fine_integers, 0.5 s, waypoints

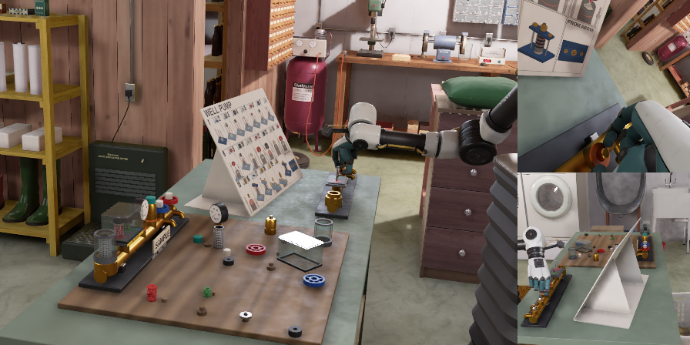R 414 -591 931, -9 -6 -99, 31 -95 3, 12, tips 17 28 107, 18 64 108, 6 45 64, -10 43 57, -21 41 51. Base. Camera 664 1329 1482, 0 -96 -28, -100 -1 4
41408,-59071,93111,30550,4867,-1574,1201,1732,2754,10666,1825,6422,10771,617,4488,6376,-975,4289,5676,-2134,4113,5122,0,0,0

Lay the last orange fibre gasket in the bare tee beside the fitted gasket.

41386,-59065,93001,30561,4867,-1589,2368,1662,1985,10715,1712,7326,10772,617,4388,6826,-975,4139,5926,-2083,3913,5372,3,-3,-2
